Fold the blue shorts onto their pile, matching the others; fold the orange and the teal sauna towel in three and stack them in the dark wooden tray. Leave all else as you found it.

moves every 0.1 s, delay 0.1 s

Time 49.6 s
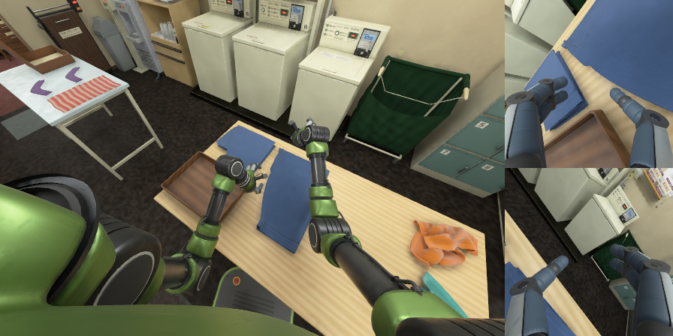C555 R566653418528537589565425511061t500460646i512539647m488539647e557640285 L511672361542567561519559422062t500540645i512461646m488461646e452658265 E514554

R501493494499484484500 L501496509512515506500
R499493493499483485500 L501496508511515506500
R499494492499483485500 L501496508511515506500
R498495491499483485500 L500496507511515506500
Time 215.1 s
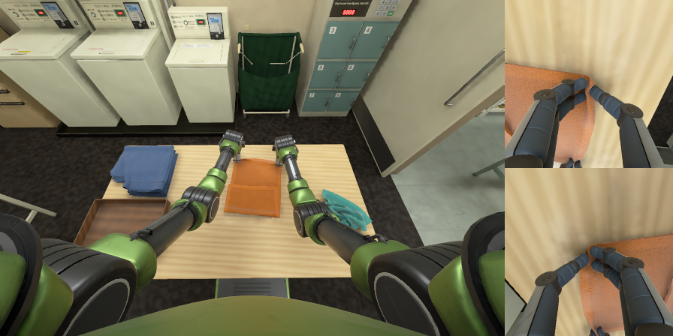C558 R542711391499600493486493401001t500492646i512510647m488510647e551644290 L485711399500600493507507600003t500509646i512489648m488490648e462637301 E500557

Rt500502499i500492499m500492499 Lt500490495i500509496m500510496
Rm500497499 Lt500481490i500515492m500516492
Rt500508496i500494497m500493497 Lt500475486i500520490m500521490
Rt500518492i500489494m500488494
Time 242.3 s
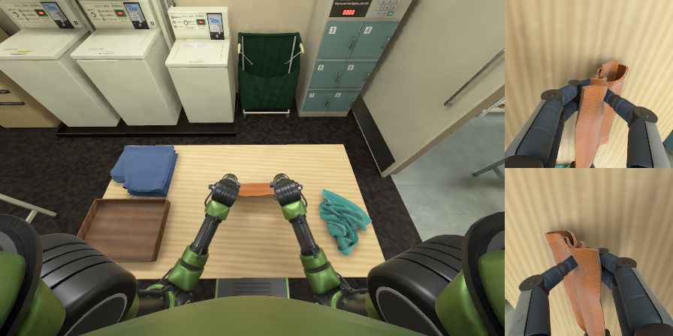C558 R533693336500600509496509400005t500477644i512501645m488499646e561657231 L481693337500600509501491600007t500523644i512498646m488499646e443658236 E500557

R500491502503500500500 L501491502502499500500
R500485505504501500500 L501484505504498499500
R500480508505502500500 L501479508506498499500
R500475512507503501500 L501474512507498499500
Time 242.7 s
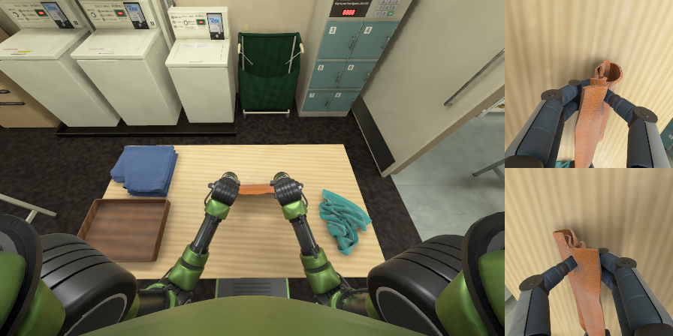C558 R533689337500599512495512401005t500477644i512500645m488499646e561657231 L481689338500599512499488599007t500523644i512499646m488499646e444658237 E500557

R500472516508503501500 L501472515508498500500
R500472518508503500500 L501472518508497500500
R500475520508502500500 L501474520508497500500
R500477522508501500500 L500477523508498500500
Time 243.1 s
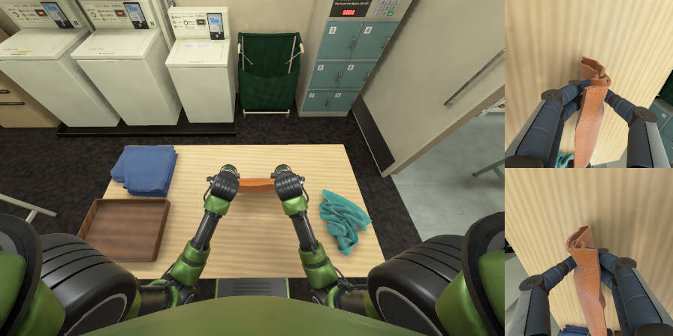C558 R533680343501598521492521403005t500477644i512500645m488498646e560658235 L482680344501598521496479598007t500523644i512499645m488499646e445658240 E500557

R500479525508501500500 L500479525508499500500
R500481527508501500500 L500481527508500500500
R500483529508500500500 L501482529508500500500m500515492
R501486529507500500500 L501486528507500500500
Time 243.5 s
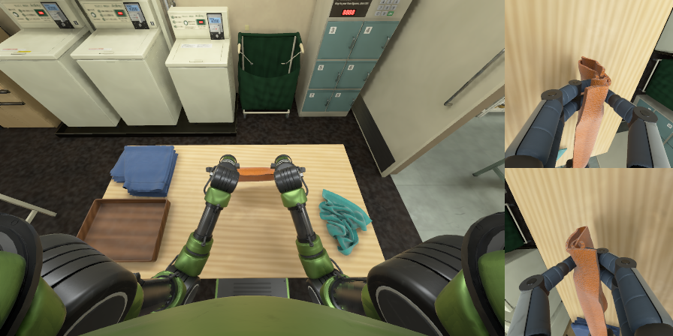C558 R533672353501595530491530405005t500476644i512500644m488498645e558658241 L482672354501595530495470595007t500523644i512499645m488499645e448658245 E500557

R501489526506500500500 L501489526506500500500
R500492521505500500500 L500492521505500500500
R500495515504500500500 L500495515504500500500
R500498508 L500497508
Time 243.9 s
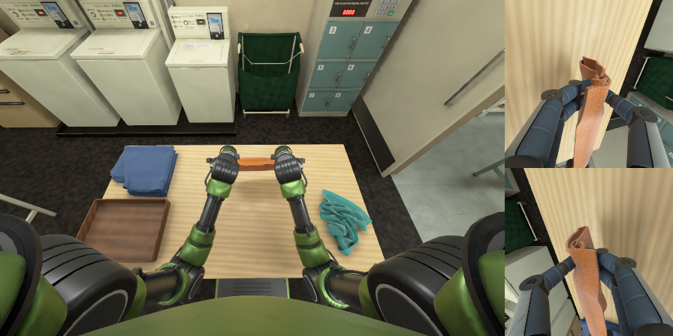C558 R534668362501593536491536407005t500476644i512500644m488498645e556658247 L482668363501593536495464593006t500523644i512499645m488500645e451658251 E500557

hold
R500500500 L501500500
hold
hold
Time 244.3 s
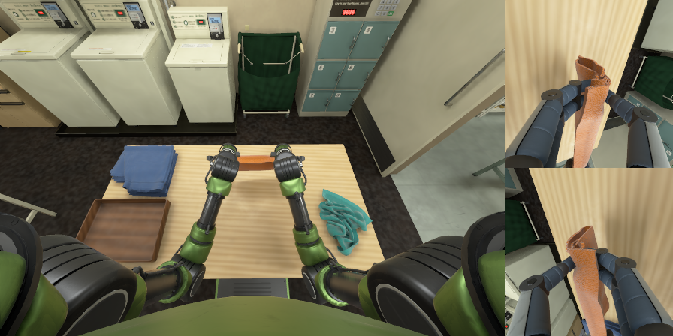C558 R534668364501593537491537408005t500476644i512500644m488498645e555658249 L482667365501593537495463593006t500523644i512499645m488500645e451658253 E500557

hold
hold
B499504500
B497510500
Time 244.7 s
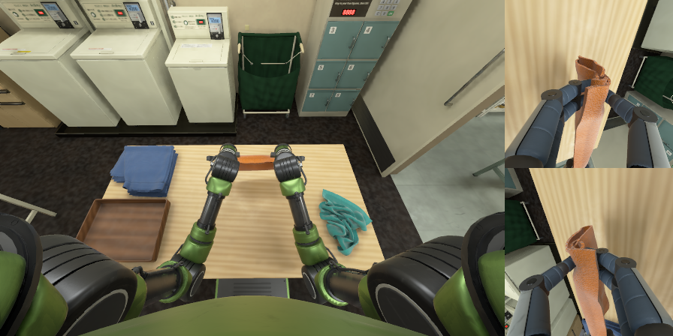C558 R534668364501593537491537408005t500476644i512500644m488498645e555658249 L482667365501593537495463593006t500523644i512499645m488500645e451657253 E500557

B494518500
B492525500
B490531500
B488536500
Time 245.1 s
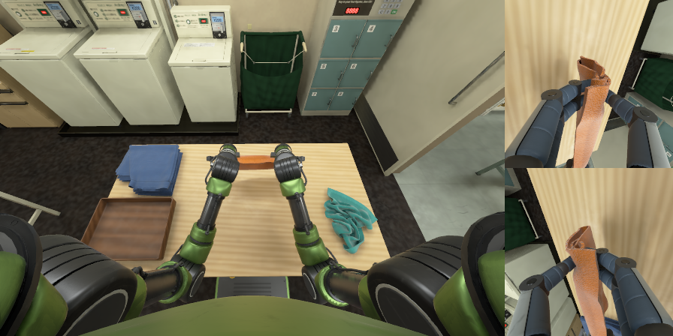C558 R533668363501593537491537408005t500476644i512500644m488498645e556658248 L482668364501593537495463593006t500523644i512499645m488500645e452658252 E500557

B487542500
B486547500
B485552501
B483556501
